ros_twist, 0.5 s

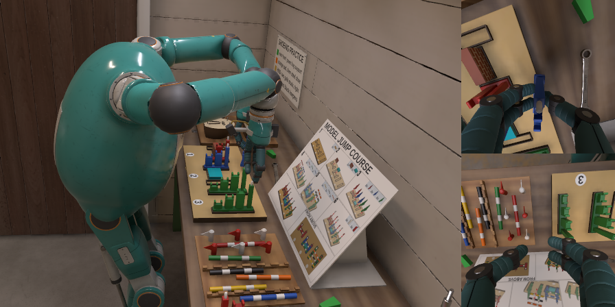R 314 -337 185, 0 0 -100, 0 100 0, 28, tips 0 -23 146, 12 22 146, -12 22 147. L 380 40 95, 1 0 -100, 93 -36 1, 5, tips 0 12 145, 12 -10 146, -12 -10 146. Base. Camera 59 -1272 685, 18 89 -42, 98 -16 9

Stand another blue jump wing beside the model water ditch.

right_twist: {linear: {x: 0.000, y: 0.000, z: 0.000}, angular: {x: 0.00, y: 0.00, z: 0.00}}
right_gripper: {position: 0.029}
right_thumb: {thumb_x: 0.000, thumb_y: 0.000, thumb_z: 0.000}
right_index: {index_x: 0.000, index_y: 0.000, index_z: 0.000}
right_middle: {middle_x: 0.000, middle_y: 0.000, middle_z: 0.000}
left_twist: {linear: {x: -0.079, y: -0.178, z: 0.020}, angular: {x: 0.01, y: -0.02, z: -1.55}}
left_gripper: {position: 0.000}
left_thumb: {thumb_x: 0.000, thumb_y: 0.000, thumb_z: 0.000}
left_index: {index_x: 0.000, index_y: 0.000, index_z: 0.000}
left_middle: {middle_x: 0.000, middle_y: 0.000, middle_z: 0.000}
cmd_vel: {linear: {x: 0.000, y: 0.000}, angular: {z: 0.000}}
